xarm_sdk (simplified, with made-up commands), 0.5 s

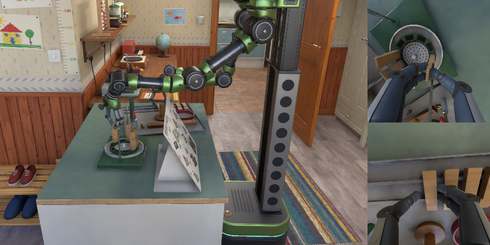R 605 -208 38, 0 0 -100, -96 -27 0, 32, tips 0 -25 146, 12 24 147, -12 24 147. L 768 353 136, -8 5 -100, 82 -56 -10, 3, tips 0 10 144, 12 -9 146, -12 -10 146. Base. Camera 416 1827 790, 1 -92 -39, -100 -2 2
right.set_servo_cartesian([604.9, -207.9, 38.0, 179.9, 0.0, -74.1])
right.set_gripper_position(216)
right.move_thumb(0.0, -25.0, 145.5)
right.move_index(11.5, 24.4, 147.1)
right.move_middle(-11.5, 23.8, 146.9)
left.set_servo_cartesian([767.9, 353.4, 136.3, -174.4, 0.1, 55.9])
left.set_gripper_position(17)
left.move_thumb(0.0, 10.3, 144.2)
left.move_index(11.5, -9.3, 146.0)
left.move_middle(-11.5, -9.6, 146.1)
base.move(0.0, 0.0, 0.0)

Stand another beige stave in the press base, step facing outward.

right.set_servo_cartesian([616.8, -204.5, 37.4, 179.9, -0.1, -74.1])
right.set_gripper_position(213)
right.move_thumb(0.0, -24.3, 145.6)
right.move_index(11.5, 24.5, 147.1)
right.move_middle(-11.5, 23.9, 146.8)
left.set_servo_cartesian([767.6, 352.5, 128.8, -174.3, 0.2, 55.9])
left.set_gripper_position(0)
left.move_thumb(0.0, -13.7, 131.2)
left.move_index(11.5, 11.7, 134.0)
left.move_middle(-11.5, 12.4, 135.1)
